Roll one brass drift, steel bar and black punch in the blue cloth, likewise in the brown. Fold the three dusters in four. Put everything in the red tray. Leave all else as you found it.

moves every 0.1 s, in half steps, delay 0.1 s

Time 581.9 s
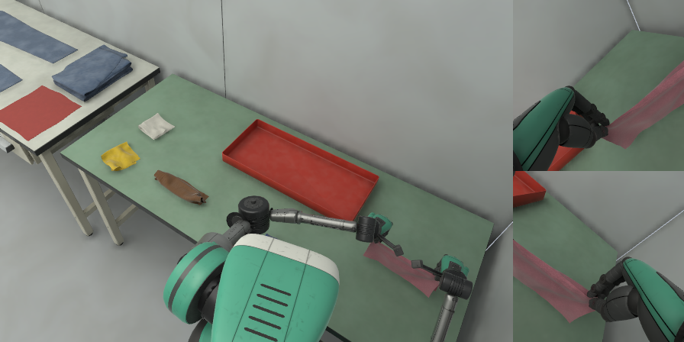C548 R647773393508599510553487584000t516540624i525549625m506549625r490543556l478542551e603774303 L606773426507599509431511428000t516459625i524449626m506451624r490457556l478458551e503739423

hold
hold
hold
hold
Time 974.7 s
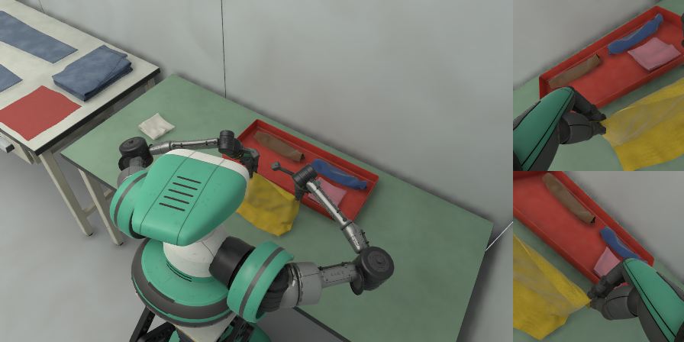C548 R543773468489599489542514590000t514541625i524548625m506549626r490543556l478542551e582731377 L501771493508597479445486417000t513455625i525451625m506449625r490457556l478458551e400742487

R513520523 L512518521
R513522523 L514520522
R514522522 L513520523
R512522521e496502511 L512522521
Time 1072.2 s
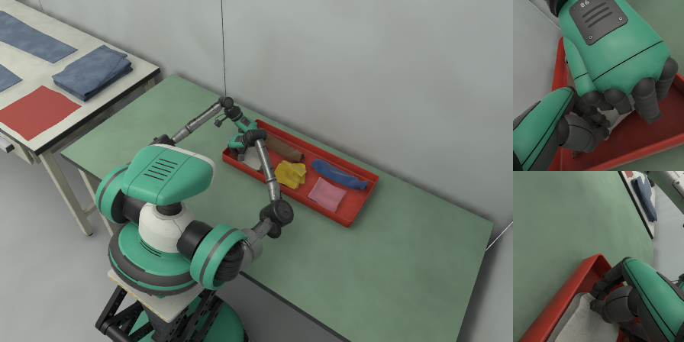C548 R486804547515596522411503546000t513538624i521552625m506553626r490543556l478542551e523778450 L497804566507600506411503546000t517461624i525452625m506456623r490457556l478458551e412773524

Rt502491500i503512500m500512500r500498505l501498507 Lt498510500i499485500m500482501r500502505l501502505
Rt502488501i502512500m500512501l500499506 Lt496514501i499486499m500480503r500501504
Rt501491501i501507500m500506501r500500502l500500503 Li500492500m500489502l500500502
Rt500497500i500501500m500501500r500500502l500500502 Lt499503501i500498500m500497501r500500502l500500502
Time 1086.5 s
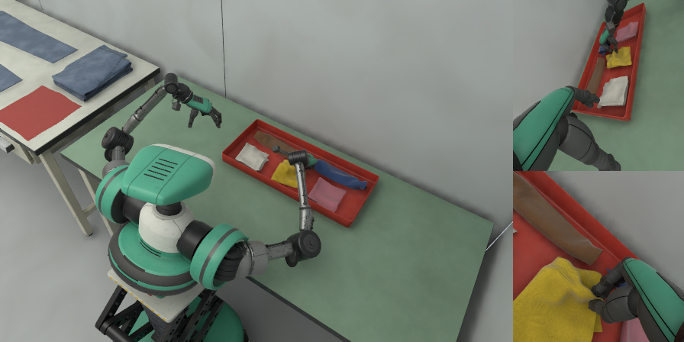C548 R552805525500600500549500587000t515537625i524548625m506548626r490543556l478541551e545781422 L452759546500600501401500490096t515511623i524396625m506396626r490460566l479461560e369766525

R504494508492500506500
R506494506492500506500
R506492506490500505500
R504492506490500505500
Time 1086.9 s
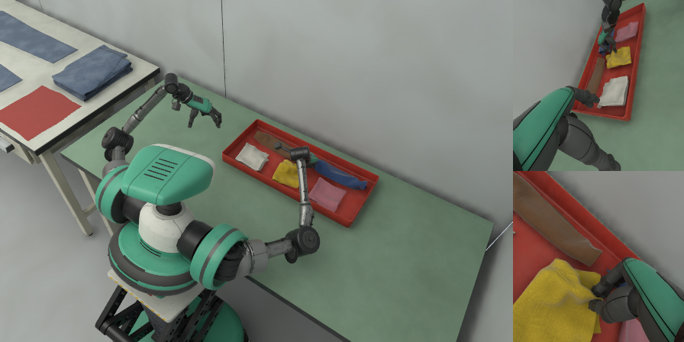C548 R553805526497600495549506587000t515537625i524548625m506548626r490543556l478541551e544779425 L452759546500600501401500490096t515511623i524396625m506396626r490460566l479461560e369766525

R504492508490500505500
R504494508490500505500
R504494506492500506500
R503494503494500504500
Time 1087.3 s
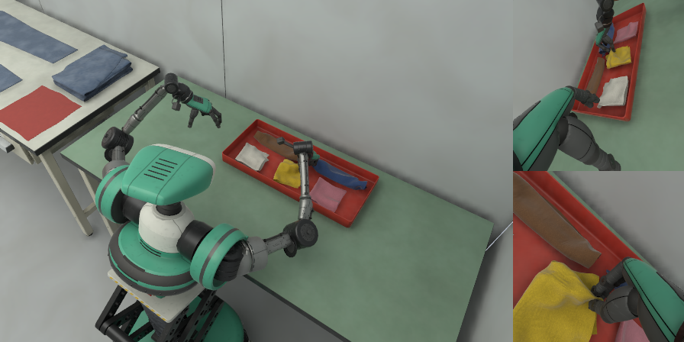C548 R554803528493599488549514586000t515537625i524548625m506548626r490543556l478541551e542776430 L452759546500600501401500490096t515511623i524396625m506396626r490460566l479461560e369766525

hold
hold
hold
Rt505539479m497481487
Rt503525489i498495497m499493494r500499502l500499501
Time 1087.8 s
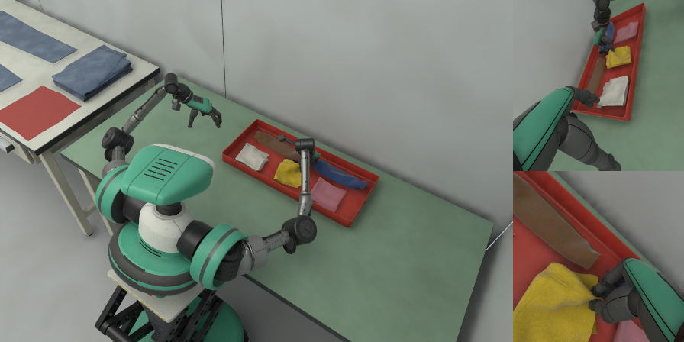C548 R554803528491599485548517586000t515537625i524548625m506548626r490543556l478541551e541774432 L452759546500600501401500490096t515511623i524396625m506396626r490460566l479461560e369766525

Rt500495499i501518502m501519500r500499504l501498505
Rt499472500i502531501m500534499r500497507l501497506
Rt499466501i501532500m500532500r500498507l501499506
Rt500476500i499522498m499520499r500499505l500500504
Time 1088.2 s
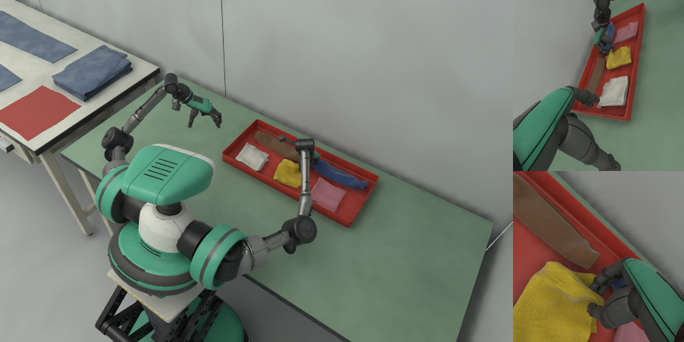C548 R554803528491599485548517586034t515523625i525571627m507573626r490541562l479539556e541774432 L452759546500600501401500490096t515511623i524396625m506396626r490460566l479461560e369766525

Rt500492500i498509499m500507500r500500502
Rt500499500r500500502
Rr500500501
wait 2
R501498503
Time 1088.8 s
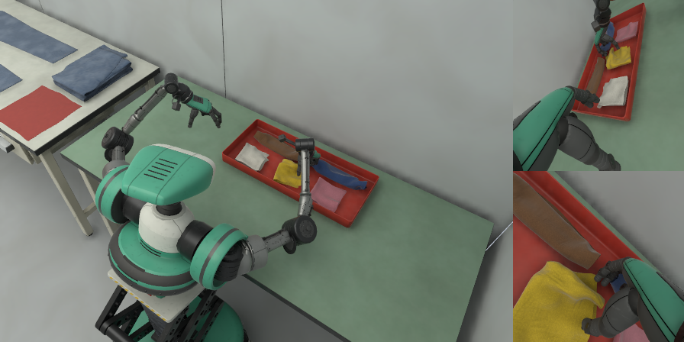C548 R554803528491599485548517586062t515508625i524585625m506586625r490540566l478539559e541774432 L452759546500600501401500490096t515511623i524396625m506396626r490460566l479461560e369766525

R503498503
R504498506
R504498508
R505496510
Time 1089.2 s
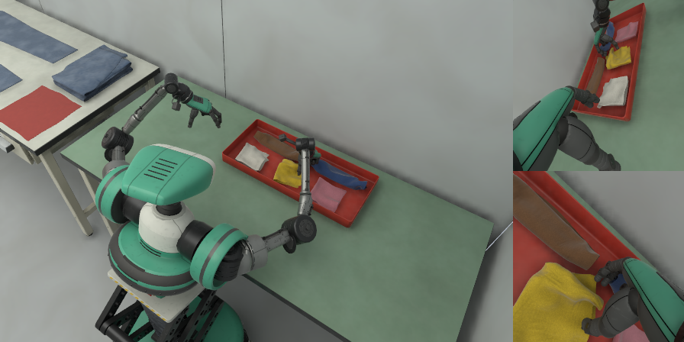C548 R555803529491599485548517586062t515508625i524585625m506586625r490540566l478539559e541774433 L452759546500600501401500490096t515511623i524396625m506396626r490460566l479461560e369766525

R504492512
R506490513
R506490513500500500500
R507490511
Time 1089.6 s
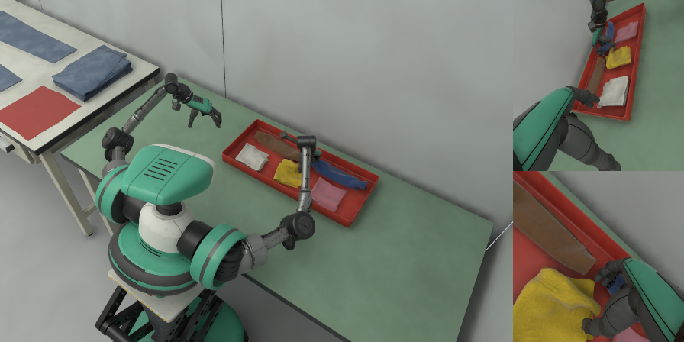C548 R556801531491599485548517586062t515508625i524585625m506586625r490540566l478539559e540772435 L452759546500600501401500490096t515511623i524396625m506396626r490460566l479461560e369766525

R505488510
R504486508
R501486503503500499500
R500486500
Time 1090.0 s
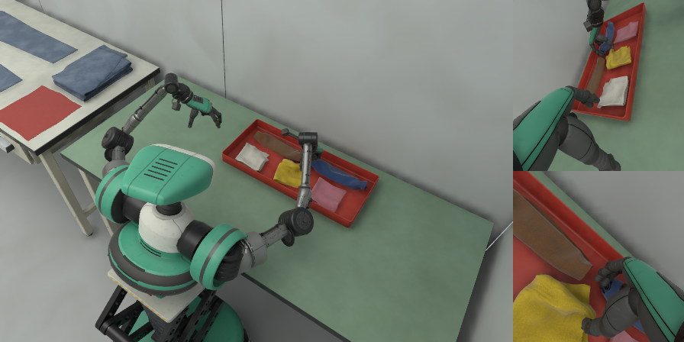C548 R557799533491598485548517586062t515508625i524585625m506586625r490540566l478539559e539770438 L452759546500600501401500490096t515511623i524396625m506396626r490460566l479461560e369766525

R501486498503500497500
R501484498503500497500
R499484497505500497500
R499484497
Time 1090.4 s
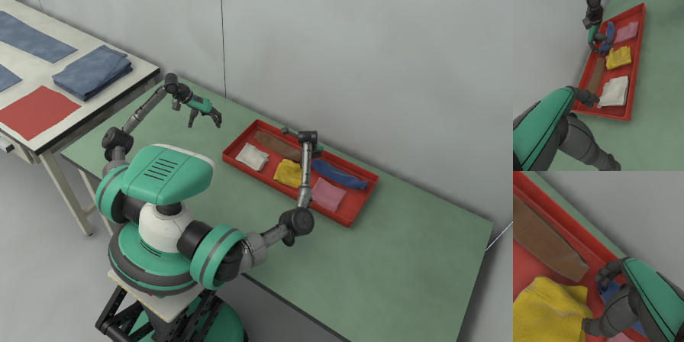C548 R557797533493599487548515586062t515508625i524585625m506586625r490540566l478539559e539769437 L452759546500600501401500490096t515511623i524396625m506396626r490460566l479461560e369766525

R499484497505500497500
R500482500e507492492
R500482500505500497500
R501482498
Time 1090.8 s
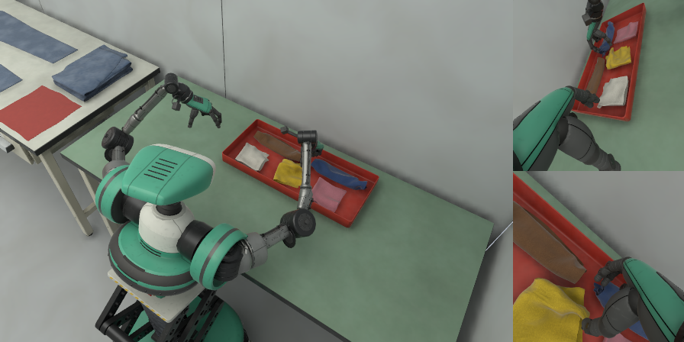C548 R557793533494599490549511587062t515508625i524585625m506586625r490540566l478539559e540769436 L452759546500600501401500490096t515511623i524396625m506396626r490460566l479461560e369766525

R499482497503500497500
R499480497503500497500
R499480497505500497500
R499484497
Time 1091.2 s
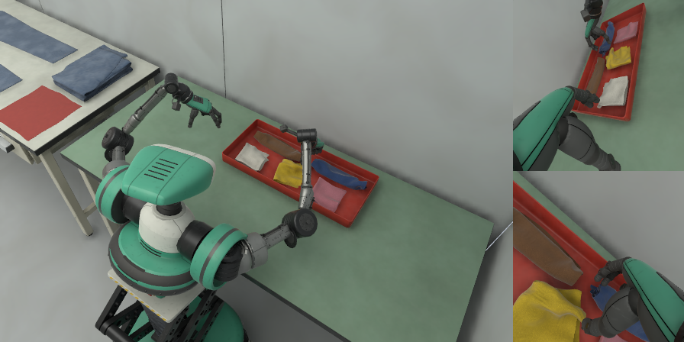C548 R557790533496600493549508587062t515508625i524585625m506586625r490540566l478539559e541768435 L452759546500600501401500490096t515511623i524396625m506396626r490460566l479461560e369766525

R499486497503500499500
R498490499
R498492499
hold
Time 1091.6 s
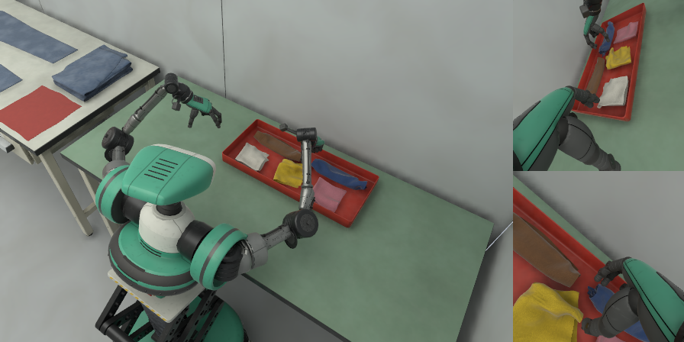C548 R557787533497600495549506587062t515508625i524585625m506586625r490540566l478539559e542768434 L452759546500600501401500490096t515511623i524396625m506396626r490460566l479461560e369766525

R501496498
hold
hold
Rt500502500i500497500m500497500
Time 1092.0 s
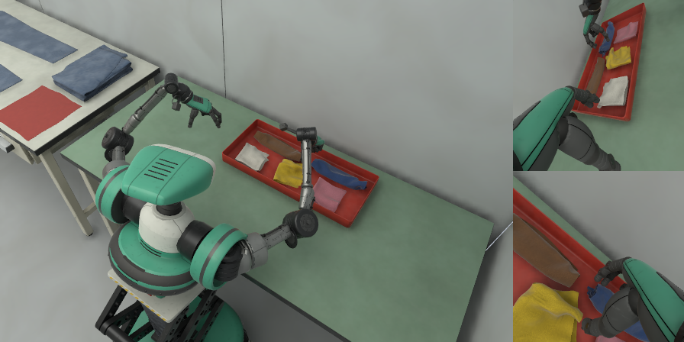C548 R557786533497600495549506587062t515508625i524585625m506586625r490540566l478539559e542767434 L452759546500600501401500490096t515511623i524396625m506396626r490460566l479461560e369766525

Rt500504500i500495500m500495500
Rt500504500i500495500m500495500
Rt500504500i500495500m500495500
Rt500504500i500495500m500495500
Rt500504500i500495500m500495500
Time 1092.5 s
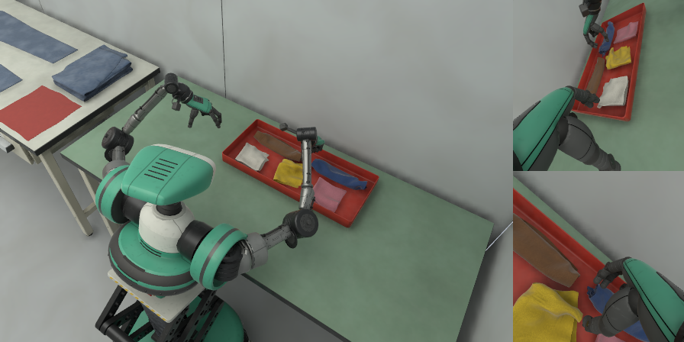C548 R557786533497600495549506587052t515512625i523580625m506580626r490540566l478539559e542767434 L452759546500600501401500490096t515511623i524396625m506396626r490460566l479461560e369766525

Rt500504500i500495500m500495500
Rt500504500i500495500m500495500
Rt500505500i500495500m500495500
Rt500505500i500495500m500495500
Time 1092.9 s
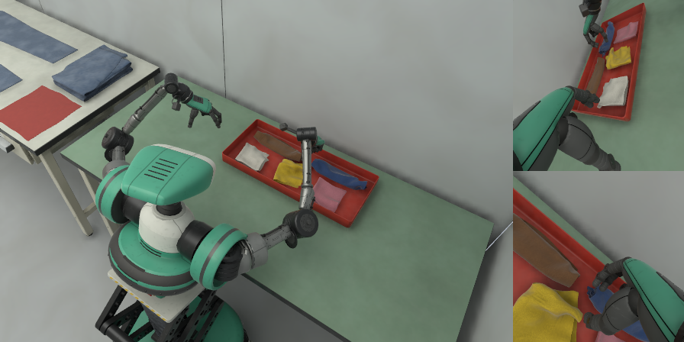C548 R557786533497600495549506587041t515517625i523573625m506573626r490540566l478539559e542767434 L452759546500600501401500490096t515511623i524396625m506396626r490460566l479461560e369766525

Rt500505500i500495500m500495500
Rt500505500i500495500m500494500
Rt500505500i500495500m500494500
Rt500506500i500495500m500494500
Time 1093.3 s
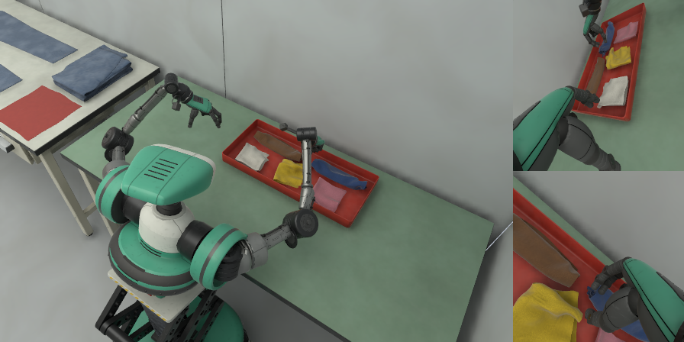C548 R557786533497600495549506587028t515523625i523567625m506567626r490540566l478539559e542767434 L452759546500600501401500490096t515511623i524396625m506396626r490460566l479461560e369766525

Rt500506500i500495500m500494500
Rt500506500i500495500m500494500
Rt500505500i500494500m500495500
Rt500506500
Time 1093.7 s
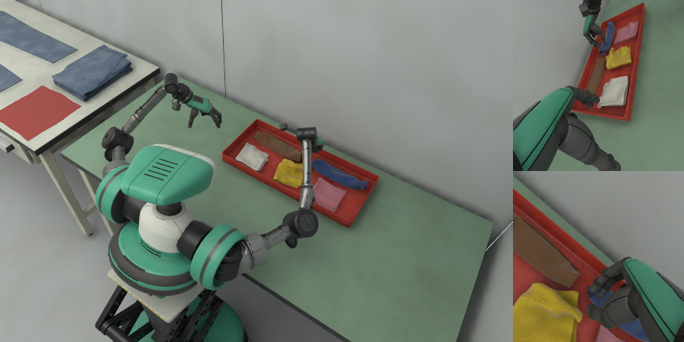C548 R557786533497600495549506587014t515530625i524560626m506559626r490540566l478539559e542767434 L452759546500600501401500490096t515511623i524396625m506396626r490460566l479461560e369766525

Rt500506500
Rt500504499i500497499m500498499
Rt500502500i500499500m500500499
hold
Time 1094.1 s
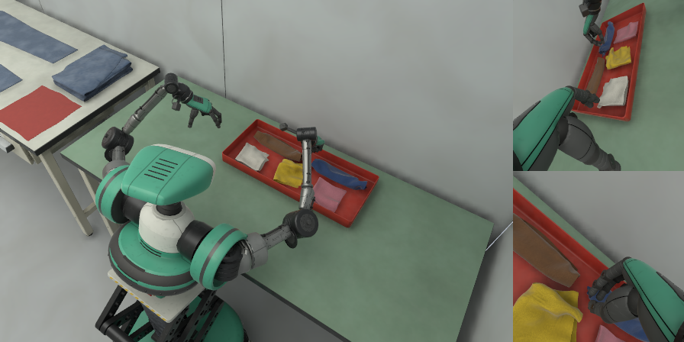C548 R557786533497600495549506587003t515537624i524555625m506555625r490540566l478539559e542767434 L452759546500600501401500490096t515511623i524396625m506396626r490460566l479461560e369766525

Ri500501500m500501500
R499500497503500499500
R495500496
R494502492
R493502489
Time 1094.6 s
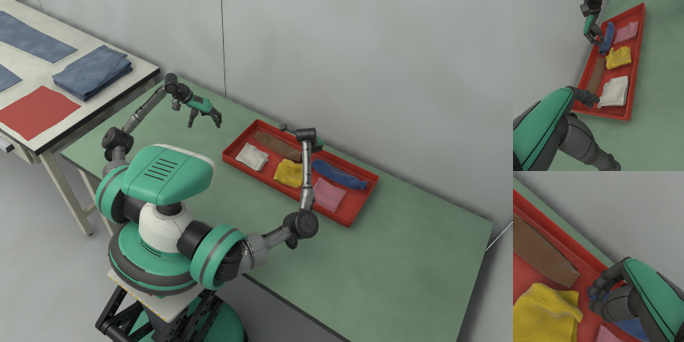C548 R557787532498600496549505587003t515537625i524556625m506556625r490540566l478539559e542768434 L452759546500600501401500490096t515511623i524396625m506396626r490460566l479461560e369766525

R493502489
R491502489503500499500
R490504486
R489508484503500499500
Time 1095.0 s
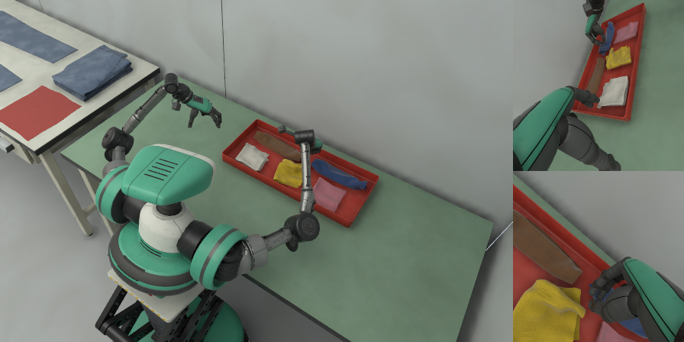C548 R555787530498600497549504587003t515537625i524556625m506556625r490540566l478539559e543769431 L452759546500600500401500490096t515511623i524396625m506396626r490460566l479461560e369766525

R489508484503500499500
R489508482503500499500
R489510482503500499500
R491512484503500499500
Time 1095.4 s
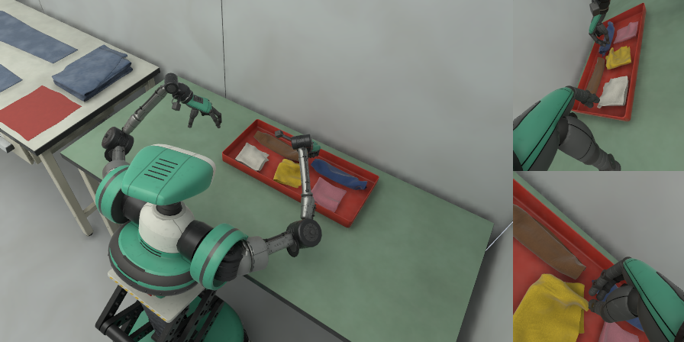C548 R553789527499600499549502587003t515537625i524556625m506556625r490540566l478539559e545772427 L452759546500600500401500490096t515511623i524396625m506396626r490460566l479461560e369766525

R491514484
R490514486
R492518485500500500500
R492520485
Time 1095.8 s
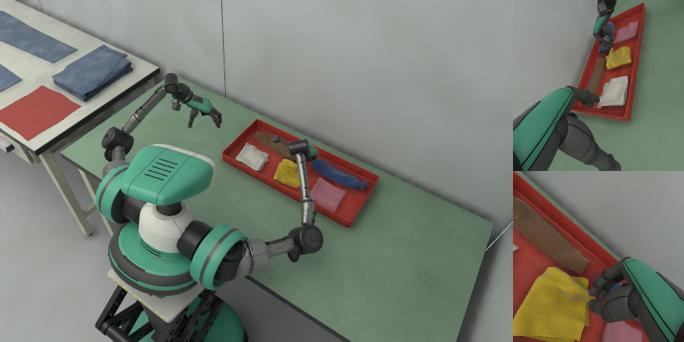C548 R551792524500600500549500587003t515537625i524556625m506556625r490540566l478539559e546775424 L452759546500600500401500490096t515511623i524396625m506396626r490460566l479461560e369766525

R492520487
R494520487
R495518490
R496518494
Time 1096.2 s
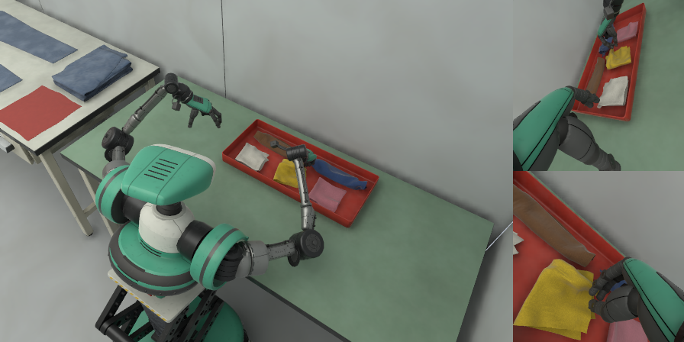C548 R550796521500600500549500587003t515537625i524556625m506556625r490540566l478539559e547778420 L452759546500600501401500490096t515511623i524396625m506396626r490460566l479461560e369766525

R497516497503500499500
R499514497505500497500
R501512498506500496500
R500512500506500496500e504502487
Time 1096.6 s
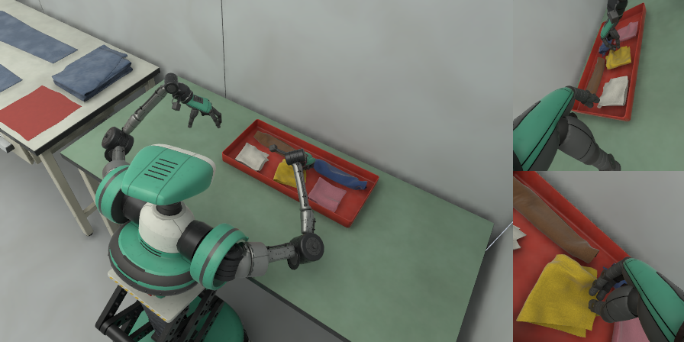C548 R549799521500600502549498587003t515537625i524556625m506556625r490540566l478539559e547780418 L452759546500600500401500490096t515511623i524396625m506396626r490460566l479461560e369766525

R499512502506500496500
R501510503508500496500
R502510501508500496500
R502508501507500498500
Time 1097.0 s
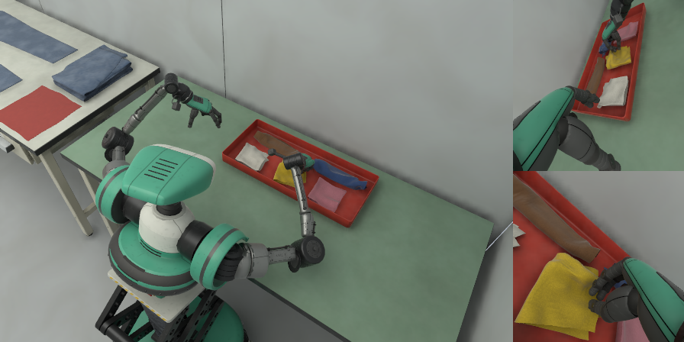C548 R549802521503600506549493587003t515537625i524556625m506556625r490540566l478539559e547781415 L452759546500600500401500490096t515511623i524396625m506396626r490460566l479461560e369766525

R502506507
R506504513501500498500
R509504518
R510502520
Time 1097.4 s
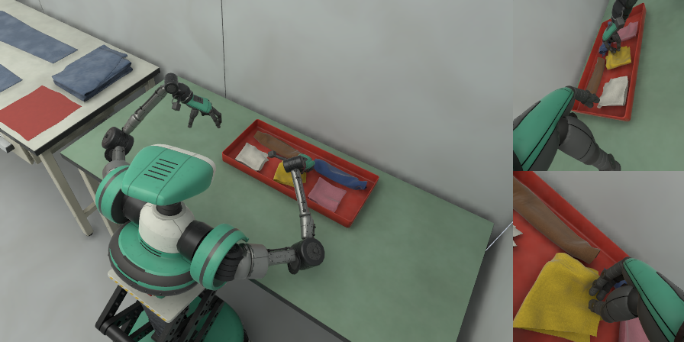C548 R550803522505599509549490587003t515537625i524556625m506556625r490540566l478539559e547782415 L452759546500600501401500490096t515511623i524396625m506396626r490460566l479461560e369766525

R511502523
R511502523
R512502521
R513502519
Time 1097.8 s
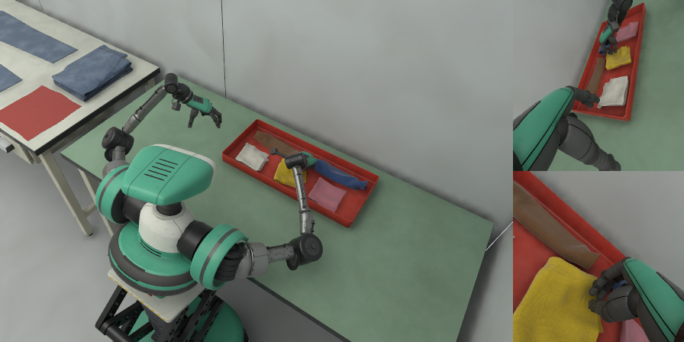C548 R552804527505599509549490587003t515537625i524556625m506556625r490540566l478539559e546781419 L452759546500600501401500490096t515511623i524396625m506396626r490460566l479461560e369766525

R511502518
R509502518
R508502515
R508502513
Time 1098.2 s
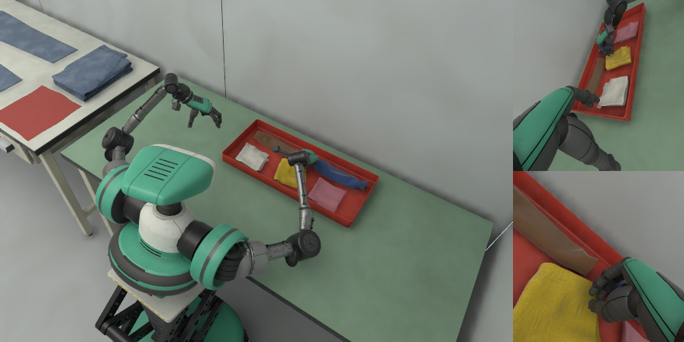C548 R555805531505599509549490587003t515537625i524556625m506556625r490540566l478539559e545781422 L452759546500600501401500490096t515511623i524396625m506396626r490460566l479461560e369766525

R507500511
R505500510
R504500508
R503500505
